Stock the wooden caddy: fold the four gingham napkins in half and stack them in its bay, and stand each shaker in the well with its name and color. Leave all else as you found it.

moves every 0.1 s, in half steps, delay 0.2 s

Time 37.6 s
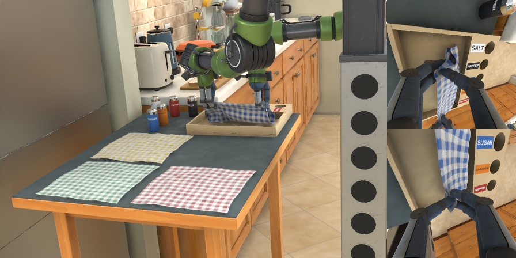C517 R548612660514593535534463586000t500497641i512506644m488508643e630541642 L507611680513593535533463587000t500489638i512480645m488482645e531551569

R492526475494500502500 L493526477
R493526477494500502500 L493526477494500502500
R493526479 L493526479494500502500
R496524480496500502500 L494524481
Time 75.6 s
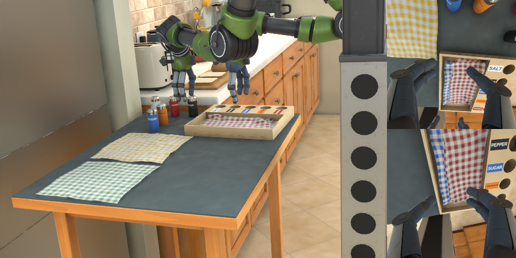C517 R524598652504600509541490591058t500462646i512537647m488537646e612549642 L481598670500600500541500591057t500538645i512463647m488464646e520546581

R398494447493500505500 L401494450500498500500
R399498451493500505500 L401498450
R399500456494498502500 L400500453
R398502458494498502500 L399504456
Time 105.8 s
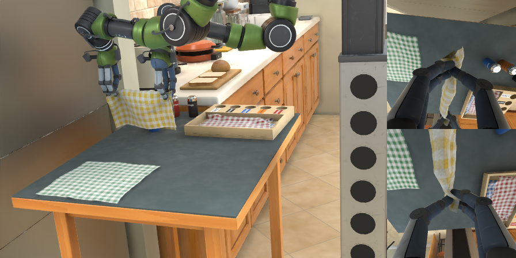C517 R471589631500600500538500593000t500495642i512506645m488508645e562553649 L428586648500600500536500593000t500504642i512498644m488494645e492532582

hold
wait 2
R506498498 L506498498
R510500498 L510498498
R521500493 L521498493
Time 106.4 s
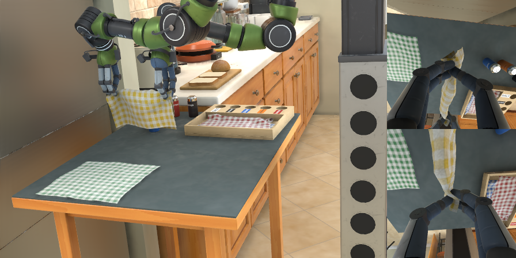C517 R471589631500600500538500593000t500495642i512506645m488508645e562553649 L428586648500600500536500593000t500504642i512498644m488494645e492532582

R530498490 L530498490
R543498484 L541498485
R552498480 L551496481
R562500476 L562498478498502501500
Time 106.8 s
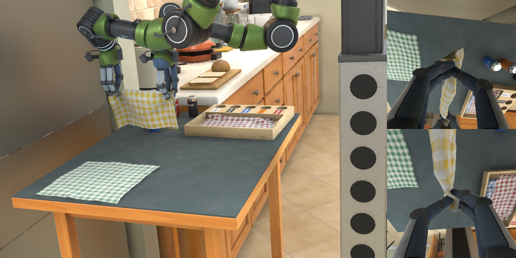C517 R473589630500600500538500593000t500495642i512506645m488508645e564553649 L430586647500600500536500593000t500504642i512498644m488494645e494534581

R569500473 L570498475
R574502474 L574498475
R575502473 L574498475500502500500
R574502474 L574498475
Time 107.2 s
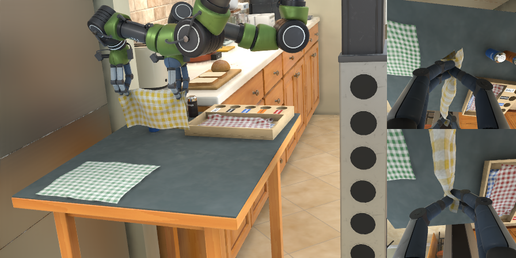C517 R484589626500600500538500593000t500495642i512506645m488508645e576555649 L441586644500600500536500593000t500504642i512498644m488494645e505542575

R574502474500500500500 L574500475500502500500
R574500474 L575500477
R576502475 L575500477499502498500
R577502477500502500500 L578500478
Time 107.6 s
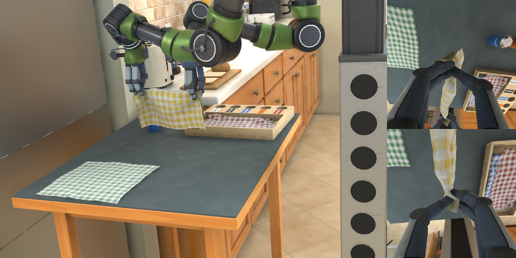C517 R496589622500600500538500593000t500495642i512506645m488508645e587555651 L453586640499600500537500593000t500504642i512498644m488494645e514548570

R578502480 L579500482499502498500
R580502484500502500500 L581502486500502500500
R581502486 L580502488500502500500
R577504492500502500500 L578504494500502500500
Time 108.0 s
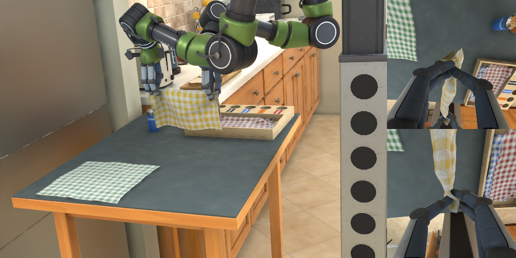C517 R509590618500600500539500592000t500495642i512506645m488508645e599553654 L466586636500600500538501592000t500504642i512498644m488494645e523551564

R572504496 L574504500
R565504505500502500500 L567506509500502500500
R558504515 L559504517
R547506519 L548504521500502500500
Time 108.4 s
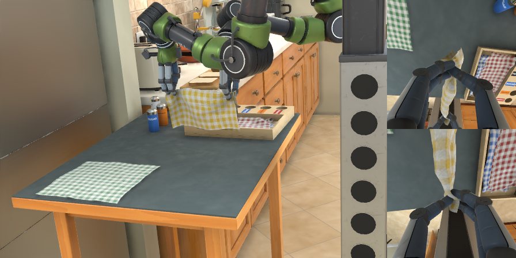C517 R520590617500600500539500592000t500495642i512506645m488508645e608551658 L477587635499600500539501592000t500504642i512498644m488494645e529553560

R539504521500502500500 L540504522
R528504516 L529504518
R518502512 L518502512
hold
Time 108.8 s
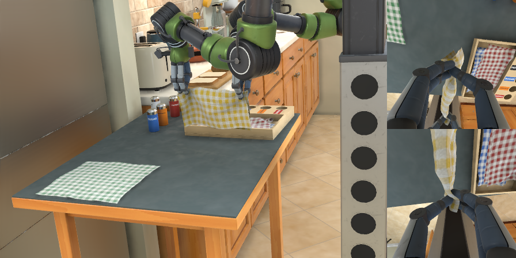C517 R529591620500600500540500591000t500495642i512506645m488508645e619546661 L486588639499600499540501592000t500504642i512498644m488494645e533553559

R505500502
L502498499
hold
hold
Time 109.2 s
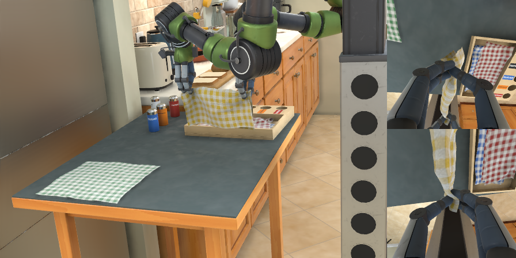C517 R530591621500600500541500591000t500495642i512506645m488508645e620546661 L488588640500600499540501592000t500504642i512498644m488494645e533553559

hold
hold
hold
L502500499
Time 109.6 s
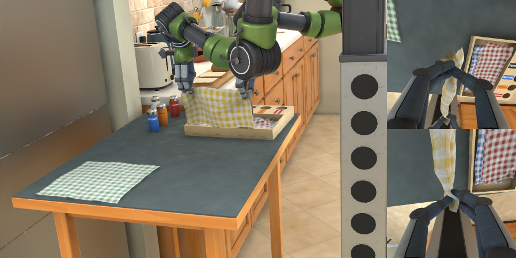C517 R531591621500600500541500591000t500495642i512506645m488508645e620546661 L488588640500600499540501592000t500504642i512498644m488494645e533553559

R502502499 L503502501
R505502502 L505504502
R507504506 L507504506
R508506510 L508506510
R509508511 L512508512
R511512515 L513510516498502501500
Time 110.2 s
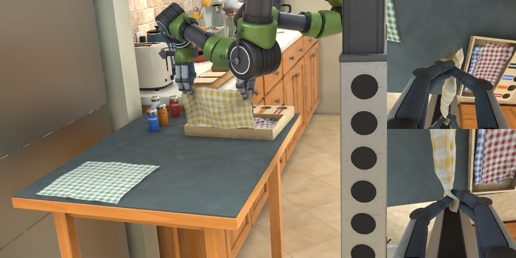C517 R531592622500600500541500591000t500495642i512506645m488508645e621545661 L489589641500600499540501592000t500504642i512498644m488494645e533553559

R514512518 L514512518
R516514522498500501500 L514514522498500501500
R515516526 L515514526498500501500
R516518528 L518516532
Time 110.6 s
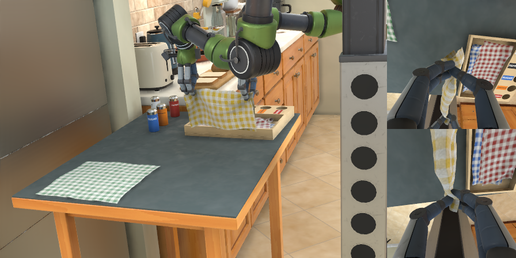C517 R533594625500600500541500591000t500495642i512506645m488508645e625544659 L490591644499600498541502591000t500504642i512498644m488494645e532553561

R518518532 L518516534496500502500
R518518532498500501500 L518518534
R518518534 L519518535497502503500
R518518534498500501500 L517518536497502503500
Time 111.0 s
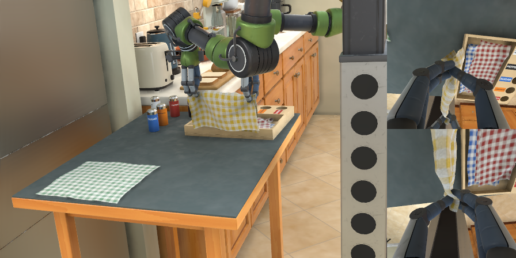C517 R535597629499600499541501591000t500495642i512506645m488508645e628542655 L493593649499600497541503591000t500504642i512498644m488494645e532553563

R517516534 L517516536495502504500
R515512537 L518512538496502502500
R515510537 L518508538496502502500
R515506537502500499500 L519504540496504502500
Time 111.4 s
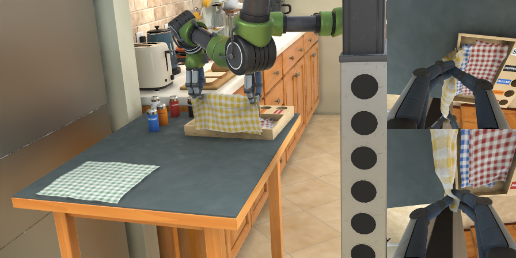C517 R538600636499600498541503591000t500495642i512506645m488508645e632540644 L496597656497600494542507591000t500504642i512498644m488494645e531551569

R515504537504500498500 L517502541
R516502539506500498500 L518502542496502502500
R515502537506500498500 L517502541496502502500
R515506535506500498500 L519506540
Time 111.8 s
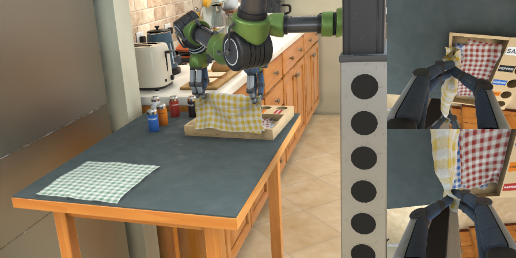C517 R540601642499600499541502591000t500495642i512506645m488508645e631540635 L499598663496600492543509590000t500504642i512498644m488494645e529550575

R514510533506500498500 L518512538499502503500
R513516531507500497500 L517520536499502503500
R512520530507500497500 L515524535
R513524527507500497500 L515528535498502501500
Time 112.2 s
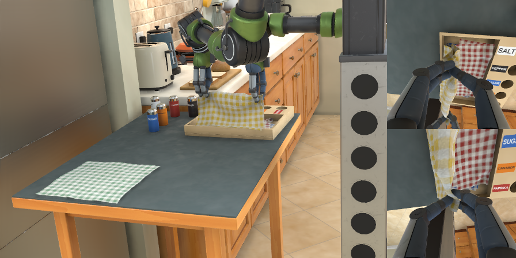C517 R543602649500600501541499591000t500495642i512506645m488508645e628540629 L501599670495599490544511589000t500504642i512498644m488494645e529548580

R512526528507500497500 L514528533498504501500
R511526526509500496500 L516530532
R510528524509500496500 L513532531
R511528521509500496500 L513534527498502501500
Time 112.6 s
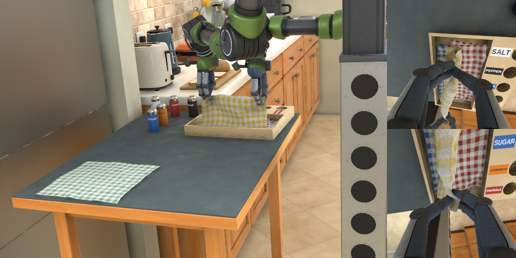C517 R545607654502600505541494591000t500495642i512506645m488508645e626540626 L504604676494599488545513588000t500504642i512498644m488494645e528545586

R511530521509500496500 L513534527
R510528520509500496500 L512534523
R509528516507500497500 L509532522
R508526514506500498500 L507530517
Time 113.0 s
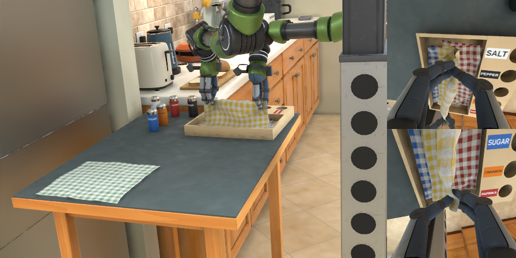C517 R546611658504599511540489591000t500495642i512506645m488508645e624541625 L506610681494599487546514588000t500504642i512498644m488494645e528542591

R505524513506500498500 L506526515
R505520511 L506524510
R503518507504500500500 L506520508
R504514505504500498500 L505516507
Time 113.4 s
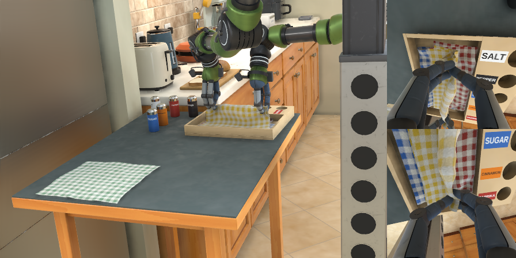C517 R548616661506599514540485590000t500495642i512506645m488508645e623541624 L507615684494599487546514588000t500504642i512498644m488494645e527540595

R503512503 L504512505
R503508501 L503508503
L503504501
R502502499 L502502499500502500500
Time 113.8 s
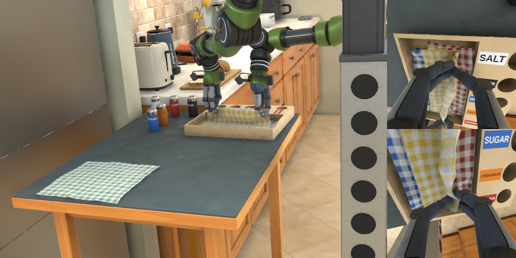C517 R548619662507599516540483590000t500495642i512506645m488508645e622542624 L508618686494599487546514588000t500504642i512498644m488494645e527539597

hold
hold
hold
hold
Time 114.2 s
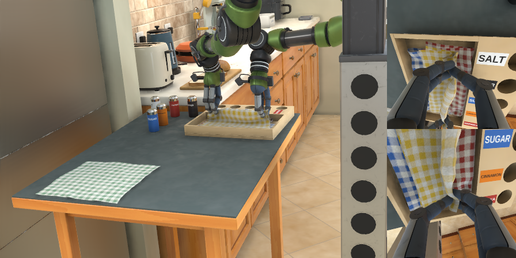C517 R548619663507599516540483590000t500495642i512506645m488508645e622542624 L508619686494599487547514587000t500504642i512498644m488494645e527538598

hold
L500498496
R500498496 L498498496
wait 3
R502504499503500501500 L502502499
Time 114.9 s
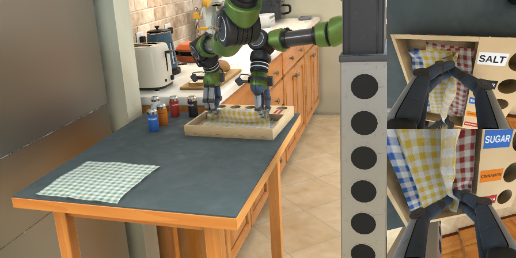C517 R548619663507599516540483590000t500495642i512506645m488508645e622542624 L507619686494599487547514587000t500504642i512498644m488494645e527538598

R503508503 L503504501
R505510507504500498500 L503506503
R506510508506500498500 L504506505
L503506503
hold
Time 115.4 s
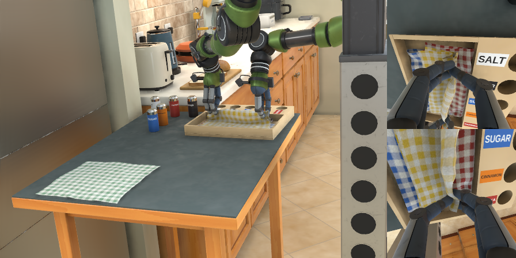C517 R548620664507598517540481590000t500495642i512506645m488508645e622542624 L508620686494599487547514587000t500504642i512498644m488494645e527538599

R502500499
hold
hold
R501498497 L501494497502500499500
R501496497t500504497i500497498m500495497 L501492497504500498500t500496497i500501498m500505497
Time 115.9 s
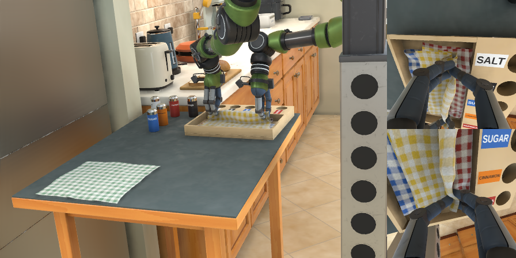C517 R549621664508598519540480590000t500495642i512506645m488508645e622542624 L508620687494599487547514587000t500504642i512498644m488494645e527537599

R501494497t500490502i500509501m500508501 L500490496506500498500t500509502i500489501m500493500
R502492499502500499500t500480503i500518502m500516501 L500490496506500498500t500518503i500481502m500485501
R503492501t500478504i500520502m500519502 L500492496506500498500t500520504i500482503m500483502
R503494503504500498500t500485502i500514501m500513501 L502492499506500498500m500488502
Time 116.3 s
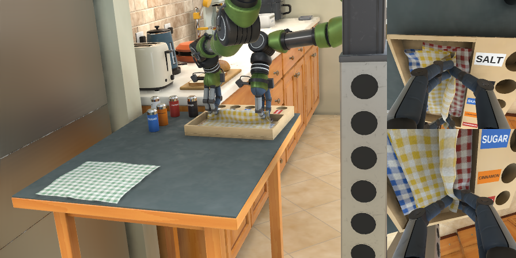C517 R549621664508598519540480589007t500488644i512512645m488513646e622542624 L508619687495599490547512588003t500510643i512490645m488489645e527538597

R504494505504500498500t500494500i500506500 L503492501506500498500t500506501
R506494508506500498500t500499500 L504492505506500498500
R506492510506500498500 L506492508506500498500
R508492514507500497500 L506490510506500498500
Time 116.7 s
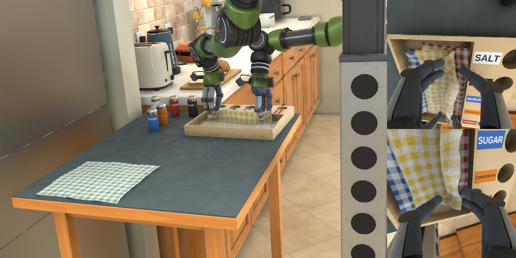C517 R549620666509597521539477589034t500474645i512525646m488525647e622542624 L508618687496600493547508588029t500524645i512478647m488478647e527539596

R507488517509500496500 L507488512506500498500
R507484517511500495500 L507486512506500498500
R505478513509500496500 L506482510506500498500
R506476510507500497500 L506480508506500498500
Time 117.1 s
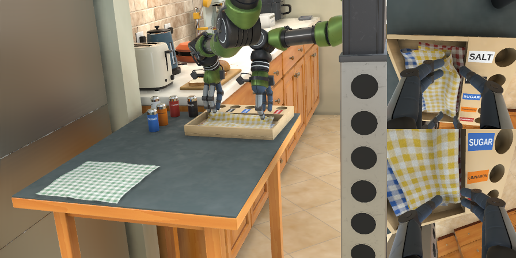C517 R550618669511596525539473588034t500474646i512525646m488525647e622542624 L509616690497600496547505588029t500524645i512478647m488477647e527539596

R504472505 L503478503505500496500
R503472501 L502478499505500496500
R502478499 L501482497
hold
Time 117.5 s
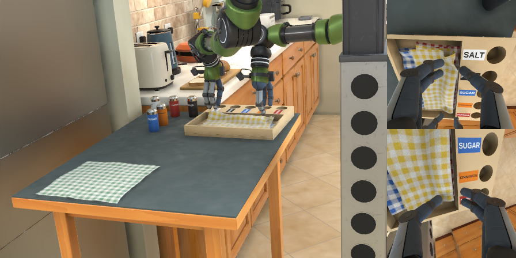C517 R551614670512595528539469587034t500474646i512525646m488525647e622541624 L510614691499600498547502588029t500524645i512478647m488477647e527539596

hold
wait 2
L499500498502500499500
L497502497506498498500
L493506494509498496500
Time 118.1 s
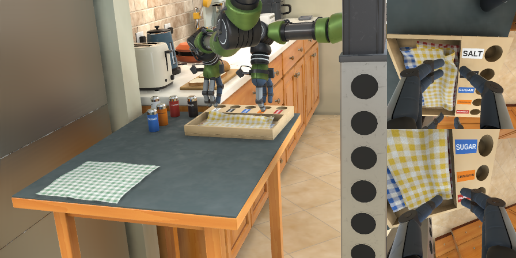C517 R551612670512595528539469587034t500474646i512525646m488525647e623541623 L510612691500600499547501588029t500524645i512478647m488477647e527540595

L490508491515496494500
L485512491522496491500
L485516489527494487500
L485520491529494486500
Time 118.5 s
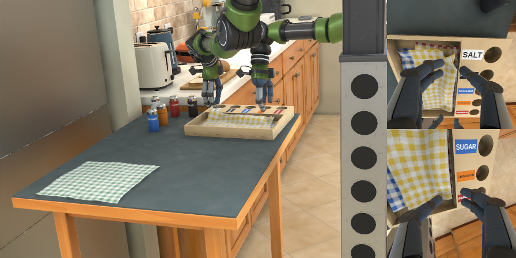C517 R551612670512595528539469587034t500474646i512525646m488525647e623541623 L509613691502600503546496589029t500524645i512478647m488477647e527541593

L488522492529494486500
L493524499527496487500
L496524500524498490500
L499518507518500492500
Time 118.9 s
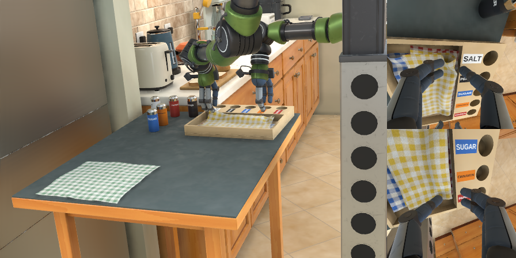C517 R551612670512595528539469587034t500474646i512525646m488525647e623541623 L506617690510597521542477588029t500524645i512478647m488477647e526545586

L502512510513500495500
L506508515509500496500
L510504518507500497500
L510502520
